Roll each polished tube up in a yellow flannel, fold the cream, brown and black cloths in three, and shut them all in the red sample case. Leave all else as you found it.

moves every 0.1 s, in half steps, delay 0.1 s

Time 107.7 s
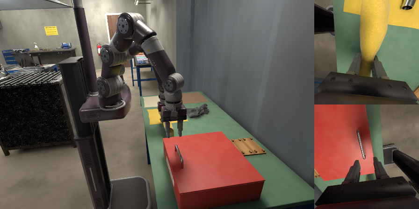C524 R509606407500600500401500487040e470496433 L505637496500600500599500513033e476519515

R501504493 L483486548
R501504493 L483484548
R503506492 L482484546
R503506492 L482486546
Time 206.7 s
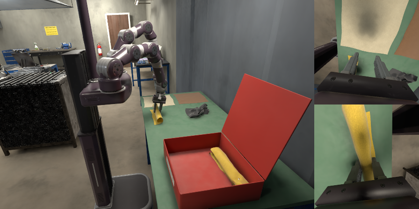C524 R490647553482598498403482485032e481530529 L495619610500600500599500513047e474498594

hold
hold
hold
R505484485501500497500
R513470473502500495500
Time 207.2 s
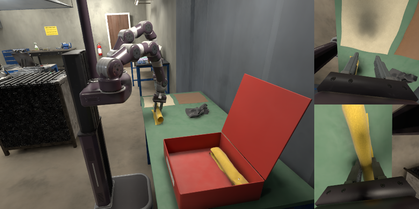C524 R491646553482598497403482485032e481528529 L495619610500600500599500513047e474498594

R519462467502500495500
R518462465500502494500
R516462465
R515464468498500494500
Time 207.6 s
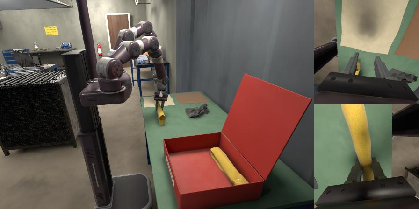C524 R495640547486599499402486486032e483520524 L495619610500600500599500513047e474498594

R517464467500500494500
R517464467500500494500
R516462465500500496500
R517464467500502496500
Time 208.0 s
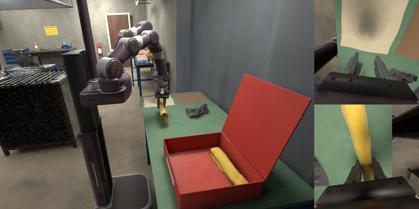C524 R498632540490600499401490486032e484512520 L495620610500600500599500513047e474498594

R517464467500502496500
R518464465500500494500
R519468456
R520476447
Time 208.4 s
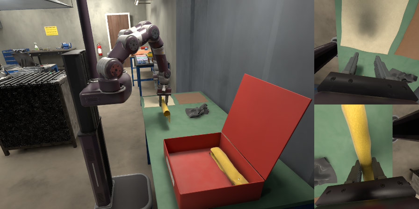C524 R502625534494600499401494487032e484505514 L495619610500600500599500513047e474498594

R520480442499500498500
R522478442
R522478442499500498500
R521478440499500498500e517478463 Le499500498
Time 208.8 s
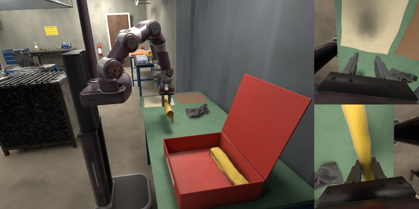C524 R507621522496600500401496486032e487500506 L495619610500600500599500513047e474498595

R522478442
R522478442499500498500
R520480442499500498500
R520478442501500497500
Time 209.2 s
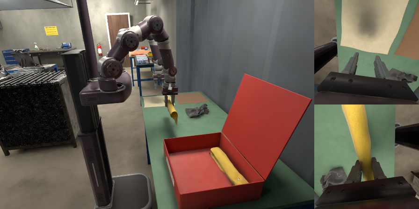C524 R512617510497600500401497486032e490495497 L495620610500600500599500513047e473498594

R522478442
R522478442499502498500
R520480442
R520480442499500496500
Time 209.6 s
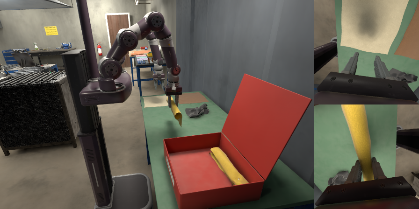C524 R517612498498600500401498487032e491492488 L495619610500600500599500513047e473498594

R522478442
R522478442
R520486438499500498500
R520492436
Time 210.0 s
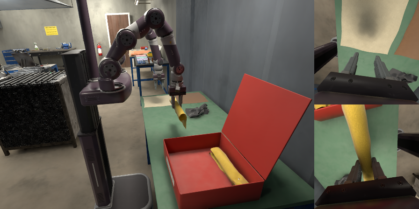C524 R521609486499600500401499487032e491489479 L495619610500600500599500513047e473498594

R519496434501500497500
R518496432500500496500
R518496432
R519496434
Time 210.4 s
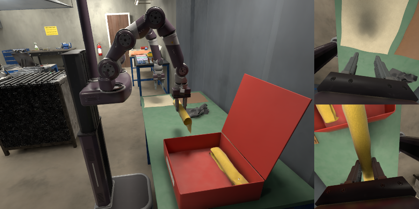C524 R526608473501600501401501487032e493489470 L495619610500600500599500513047e473498594

R519496434499500498500
R519496434
R519496434499500496500
R517496435
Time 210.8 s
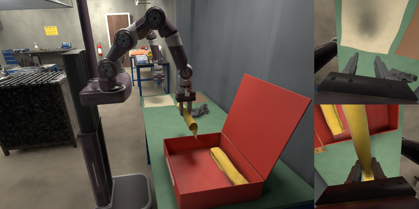C524 R530608459502600501401502487032e494490461 L495619610500600500599500513047e473498594

R517494435
R516496433499500498500
R518496432500500496500
R519496434
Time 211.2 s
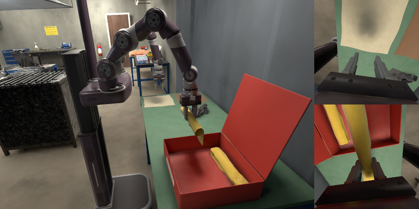C524 R534607445503600501401503486032e494492453 L495619610500600500599500513047e473498594

R515502440500500496500
R511508446500500494500
R509512447500500494500
R509510447499502492500
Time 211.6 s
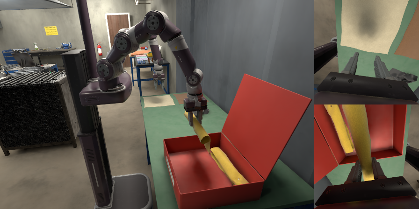C524 R537608432507600501401507486032e495495445 L495619610500600500599500513047e473498594

R509510447499502492500
R509510447501500493500
R511510446501500493500
R511512446499500492500
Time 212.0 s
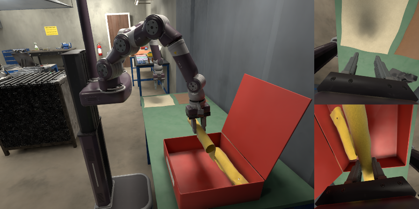C524 R540611420511599502402511487032e495499438 L495619610500600500599500513047e473498594

R509512447499500492500
R509512451501500491500
R508520467501500491500
R505530481501500487500
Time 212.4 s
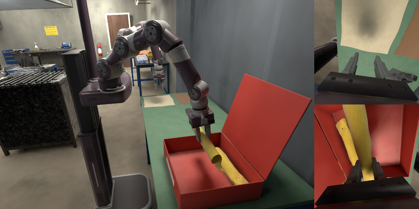C524 R542614409517599503402517487032e494504431 L495619610500600500599500513047e473498594

R502536488500500485500
R501536491500500485500
R500530494502502488500
R501520493501502491500
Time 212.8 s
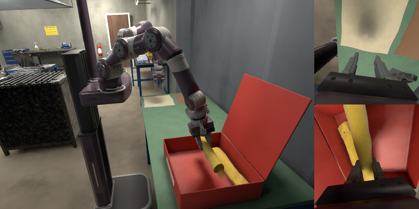C524 R544622406526597504404526487033e495510427 L495619610500600500599500513047e473498594

R503516492501500491500e493526494 Le503500501
R501520493501500491500
R500528494502500488500
R500526494501500487500
